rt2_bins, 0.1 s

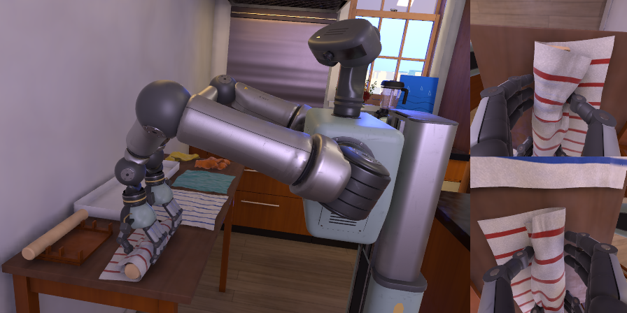R 528 -90 34, -19 0 -98, -98 0 19, 48, tips 0 -33 145, 23 34 147, 0 33 147, -23 33 146. L 527 60 32, -17 0 -99, 99 0 -17, 51, tips 0 36 145, 23 -33 147, 0 -33 147, -23 -33 147. Base. Camera 210 829 545, 12 -96 -27, -99 -14 8

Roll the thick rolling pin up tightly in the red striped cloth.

0 128 128 128 127 120 128 119 128 129 128 128 128 128 128 128 128 128 128 128 128 128 128 128 120 128 115 128 127 128 128 129 128 128 129 128 128 128 128 128 128 128
